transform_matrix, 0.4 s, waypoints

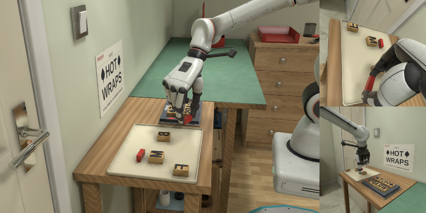R 483 114 872, -4 -3 -100, 44 90 -4, 21, tips 22 38 177, 21 96 178, 9 64 89, -14 61 80, -31 59 72. Base. Camera 286 1058 1320, 27 -88 -39, -96 -29 -1
matrix: -0.897 0.442 -0.036 0.483 0.443 0.896 -0.030 0.114 0.019 -0.042 -0.999 0.872; gripper: 0.021; thumb: 0.022 0.038 0.177; index: 0.021 0.096 0.178; middle: 0.009 0.064 0.089; ring: -0.014 0.061 0.080; little: -0.031 0.059 0.072
base: 0.000 0.000 0.000

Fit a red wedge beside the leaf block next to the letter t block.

matrix: -0.503 0.861 -0.071 0.528 0.864 0.501 -0.044 0.057 -0.002 -0.083 -0.997 0.872; gripper: 0.005; thumb: 0.022 0.045 0.175; index: 0.022 0.088 0.176; ring: -0.015 0.061 0.080; little: -0.030 0.059 0.073
